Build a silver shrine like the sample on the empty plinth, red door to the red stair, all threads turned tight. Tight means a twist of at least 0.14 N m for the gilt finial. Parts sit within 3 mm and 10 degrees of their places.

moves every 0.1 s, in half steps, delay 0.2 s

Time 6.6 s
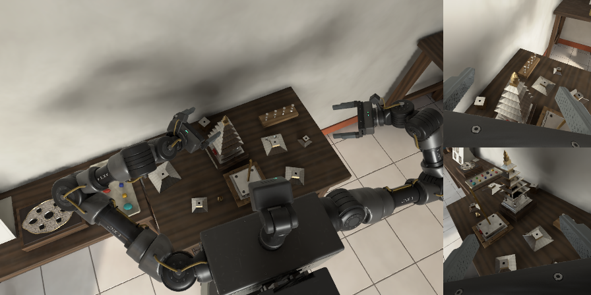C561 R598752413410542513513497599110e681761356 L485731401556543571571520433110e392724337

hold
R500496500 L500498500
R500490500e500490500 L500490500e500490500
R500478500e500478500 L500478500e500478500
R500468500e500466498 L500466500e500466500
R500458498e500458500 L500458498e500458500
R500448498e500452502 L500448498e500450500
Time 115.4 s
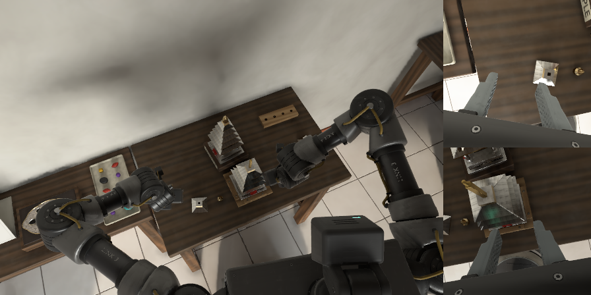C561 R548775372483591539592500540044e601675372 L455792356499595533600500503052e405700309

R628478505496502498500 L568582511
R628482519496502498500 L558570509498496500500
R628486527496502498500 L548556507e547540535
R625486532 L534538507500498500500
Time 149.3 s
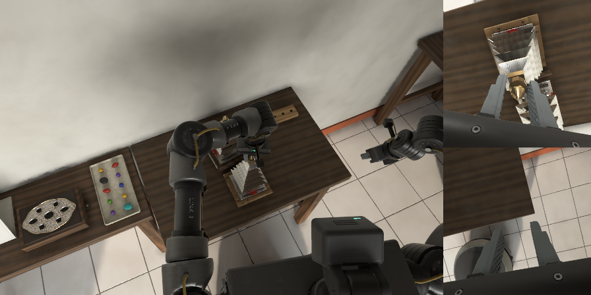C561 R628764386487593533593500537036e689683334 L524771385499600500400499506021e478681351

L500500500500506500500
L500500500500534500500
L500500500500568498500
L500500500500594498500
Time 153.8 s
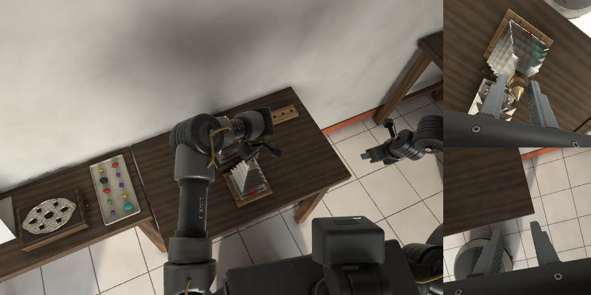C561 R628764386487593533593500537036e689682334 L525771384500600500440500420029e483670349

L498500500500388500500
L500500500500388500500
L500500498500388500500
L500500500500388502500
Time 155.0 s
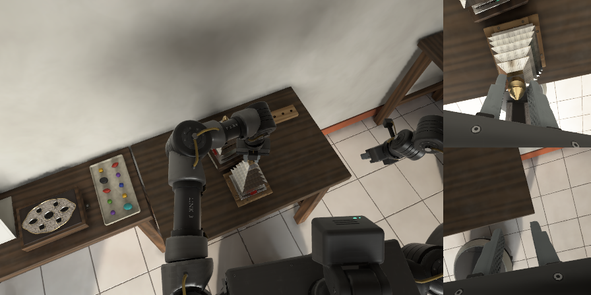C561 R628764386487593533593500537036e689682334 L524771384500600500599500514029e478680351

L500500500500386500500e504498500
L500500500500386500500e502500500
L500500498500386500500e502498500
L500500498500386500500e502500500
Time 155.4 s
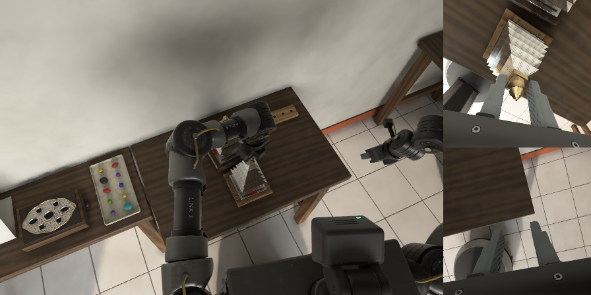C561 R628764386487593533593500537036e689683334 L525771385500600500568500573029e478680351

L498500500500386500500e502500500
L498498500500386500500e502498500
L498498500500386500500e502498500
L500500500500388500500e502498500
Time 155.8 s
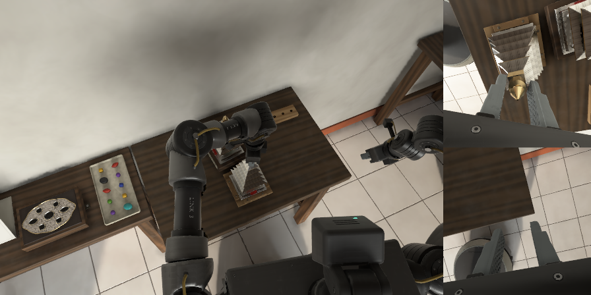C561 R628764386487593533593500537036e689683334 L524771385500600500486500599029e479680351

L500500498500386500500e498504500
L500500500500386500500e500500500
L500500500500392500500
L500500500500400500500
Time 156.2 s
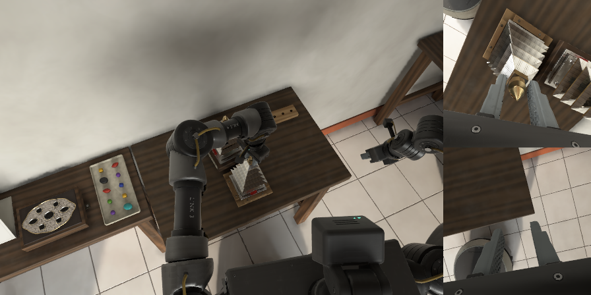C561 R628764386487593533593500537036e689682334 L524771384500600500426500568029e479680351

L498500498500426500500
L498500500500462500500
hold
hold
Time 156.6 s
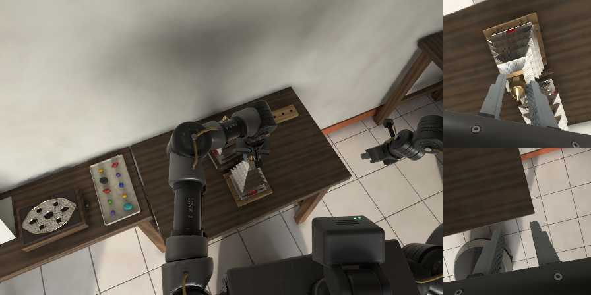C561 R628764386487593533593500537036e689682334 L524771385500600500400500504029e478683351

hold
L500500498500500500470
hold
hold
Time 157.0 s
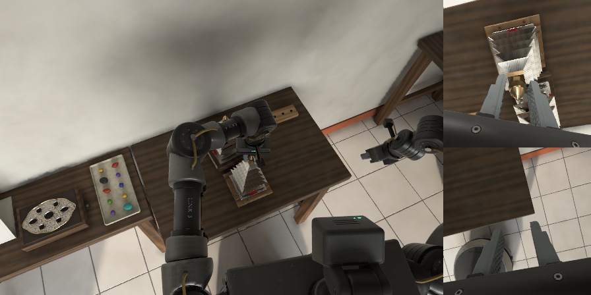C561 R628764386487593533593500537036e689682334 L524771385500600500400500502029e478683351

hold
L500500500500518500500e504492500
L500500500500552500500
L500500500500584500500
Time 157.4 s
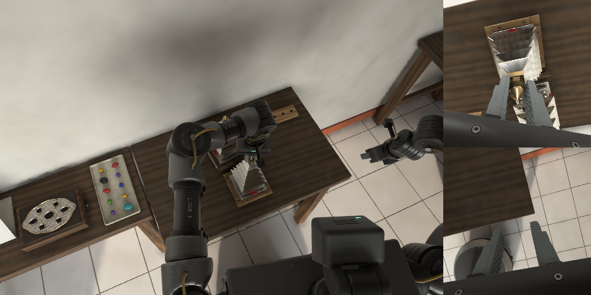C561 R628764386487593533593500537036e689682334 L524771384500600500400500503021e478683351

L500500500500602500500e508470496
L500500500500610500500
L500500500500612500500
L500500500500614500500
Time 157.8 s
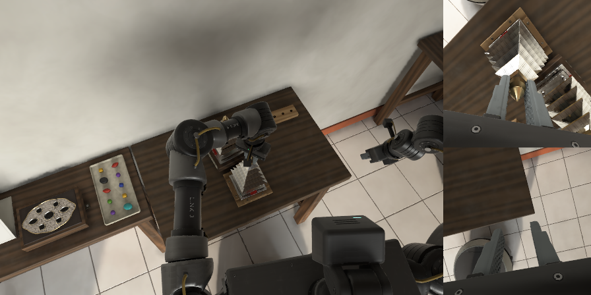C561 R628764386487593533593500537036e688682334 L524771384500600500424500565021e479678350

L500500500500614500500e518472496
L500500500500612500500
L500500500500612500500
L500500500500612500500
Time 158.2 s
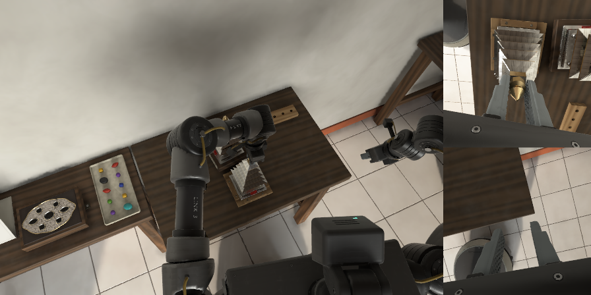C561 R628764386487593533593500537036e689682334 L524771384500600500483500599021e481674350

L500500500500612500500e512484496
L500500500500614500500e506498500
L500500500500612500500e500500500
L500500500500612500500e500500500
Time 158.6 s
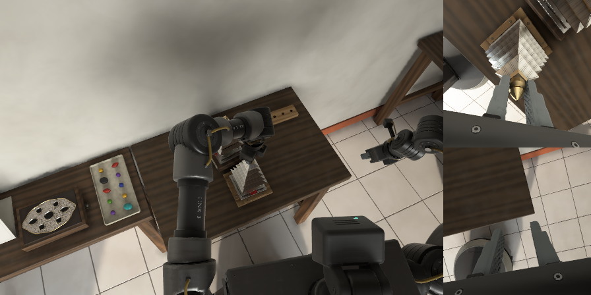C561 R628764386487593533593500537036e689683334 L524771385500600500565500576021e484669349

L500500500500612500500e500502500
L500500500500612500500
L500500500500612500500e502500500
L500500500500614500500e498506502
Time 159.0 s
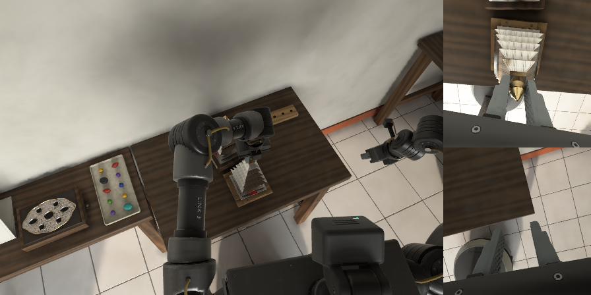C561 R628764386487593533593500537036e689683334 L524771385500600500598500518021e483669349

L500500500500614500500
L500500500500614500500e502500500
L500500500500612500500e502500500
L500500500500612500500e496502500
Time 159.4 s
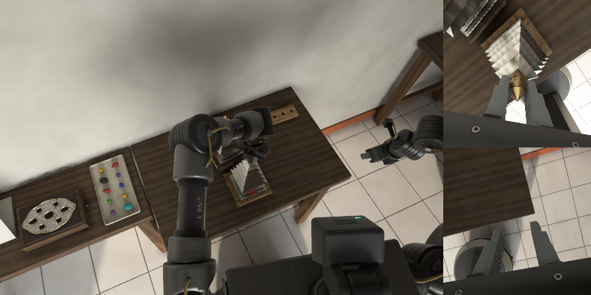C561 R628764386487593533593500537036e689682334 L524771385500600500577500436021e484669349

L500500500500612500500e498500500
L500500500500614500500e500500500
L500500500500614500500e502500500
L500502500500612500500e498502500
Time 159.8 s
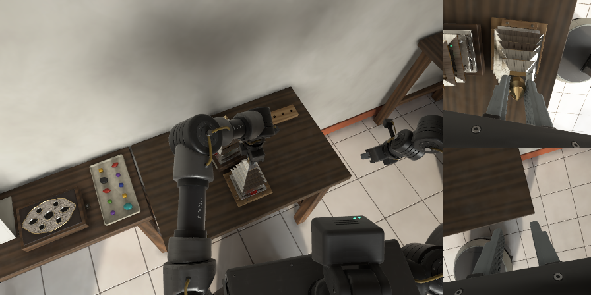C561 R628764386487593533593500537036e689682334 L524772384500600500519500402021e484669349

L500502500500612500500
L500502500500608500500
L500502500500600500500
L500500500500574500500
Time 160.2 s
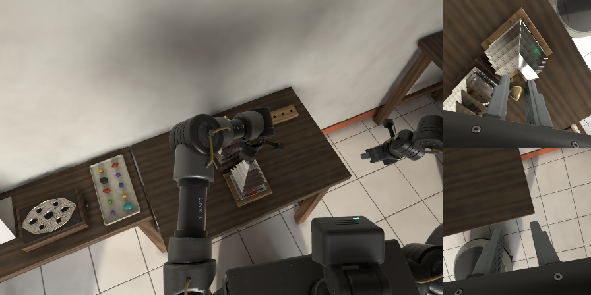C561 R628764386487593533593500537036e689682334 L524772384500600500444500417021e484669349

L500500500500538500500
L500500500500512500500
hold
hold
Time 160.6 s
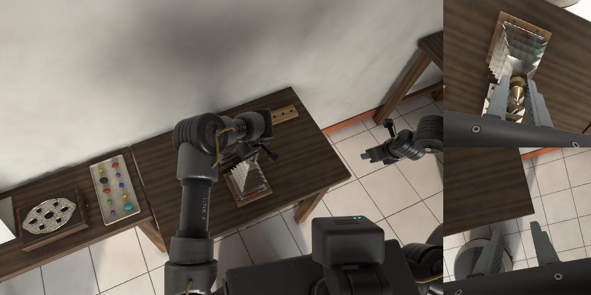C561 R628764386487593533593500537036e689682334 L524772384500600500415500448021e487665348

L500500500500500500510
L500500500500500500508
hold
hold
L500500500500480500500
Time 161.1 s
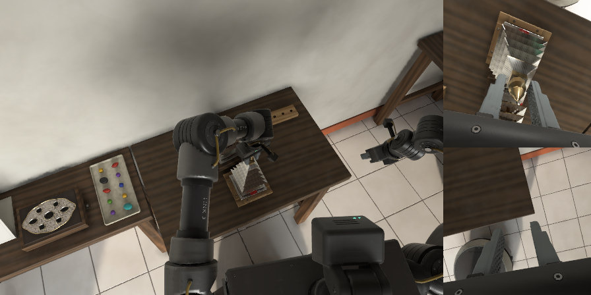C561 R628764386487593533593500537036e689682334 L525772384500600500415500448028e487665348

L500500500500448500500
L500500500500418500500
L500500500500400500500
L500500498500392500500
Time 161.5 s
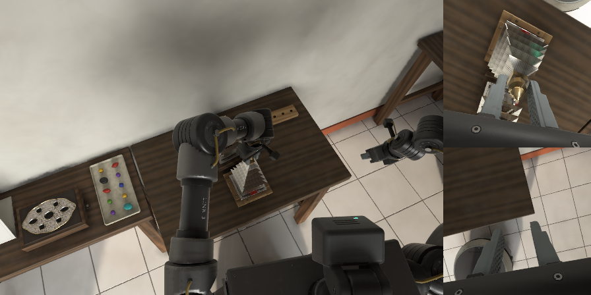C561 R628764386487593533593500537036e689682334 L525772385500600500429500430029e485667348

L500500498500388500500
L500498498500386500500
L500498500500388500500
L500498500500388500500
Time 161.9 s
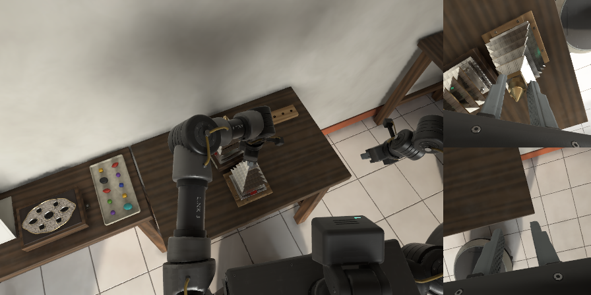C561 R628764386487593533593500537036e689682334 L525772384500600500486500401029e482672349

L500500498500388500500
L500500500500388502500
L500500500500390500500
L502500500500390500500e500512502
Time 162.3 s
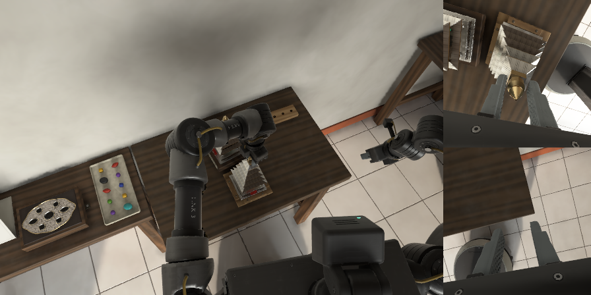C561 R628764386487593533593500537036e689682334 L525771384501600500567499426029e479679350

L500500500500386500500e500500500
L500500500500386502500e506496500
L500500498500388500500e500502500
L500500500500388500500e500500500
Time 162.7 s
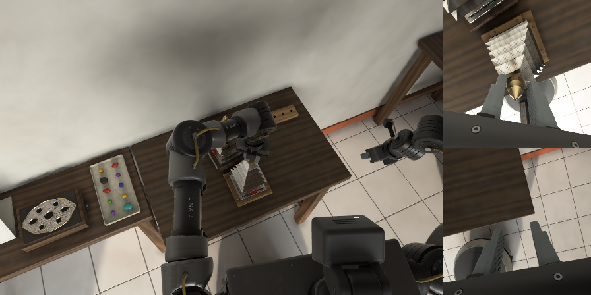C561 R628764386487593533593500537036e688682334 L525771384500600500599500485029e478680351

L498500500500388500500e504498500
L498500500500388500500e502498500
L500500498500388500500e504498500
L500500498500386500500e500502500
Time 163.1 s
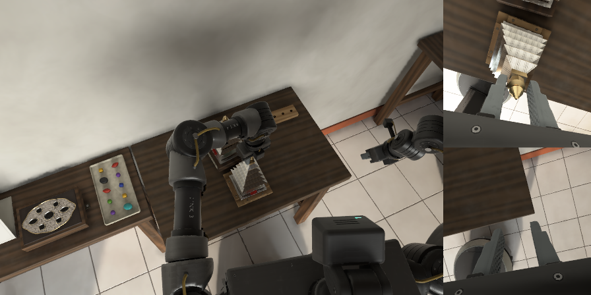C561 R628764386487593533593500537036e688682334 L525771384500600500575500566029e479680351

L500498500500386500500e502500500
L500500500500388500500e502500500
L500500500500388500500e502498500
L500500500500388500500e504498500
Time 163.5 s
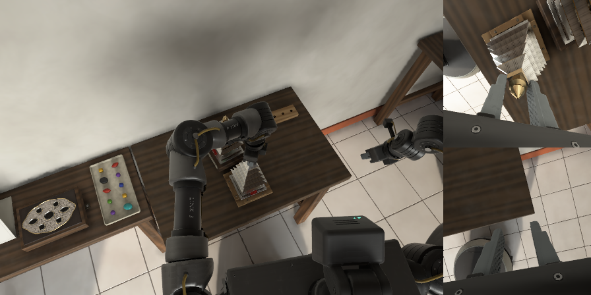C561 R628764386487593533593500537036e689682334 L525771384500600500507500600029e479680351

L500498500500388500500e500502500
L500500500500388500500e502500500
L498500500500388500500
L498500500500392500500e498508500
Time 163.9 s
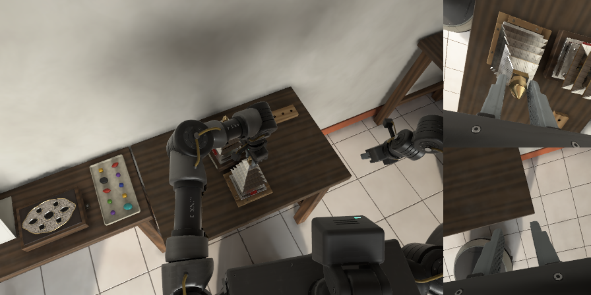C561 R628764386487593533593500537036e689682334 L525771384500600500435500576029e479680351

L498500498500400500500e500502500
L500500498500426500500
L500498500500460500500
hold
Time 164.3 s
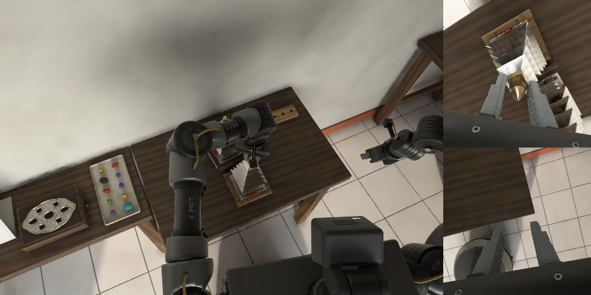C561 R628764386487593533593500537036e689683334 L525772384500600500403500522029e479681351

L500500500
hold
L500500498500502500471
hold
